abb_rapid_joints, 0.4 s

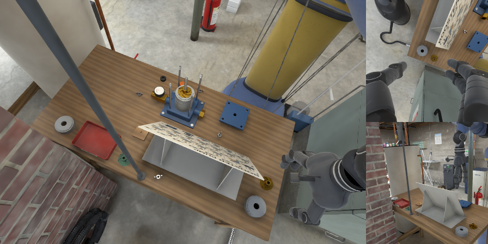R joints 104 -2 -115 66 -73 23 -50, 887 141 341, -2 -1 -100, -88 -47 2, 96, tips 0 -60 176, 15 59 178, -15 59 178. Torso joints 881. Base. Camera 1124 -87 900, -38 -18 -91, -54 84 6
MoveAbsJ [103.6,-1.6,-115.2,65.6,-72.6,23.3,-50.2], vmax, fine, tool0;
g_MoveTo 95.8;
Set_thumb [0.0,-59.8,176.4];
Set_index [15.2,58.6,178.1];
Set_middle [-15.2,58.6,177.9];
Set_torso [881.3];
Set_base [0.0,0.0,0.0];

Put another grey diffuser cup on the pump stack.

MoveAbsJ [97.4,-5.6,-117.4,58.8,-69.3,20.3,-48.0], vmax, fine, tool0;
g_MoveTo 95.7;
Set_thumb [0.0,-58.8,176.1];
Set_index [15.2,58.9,178.1];
Set_middle [-15.2,59.0,177.9];
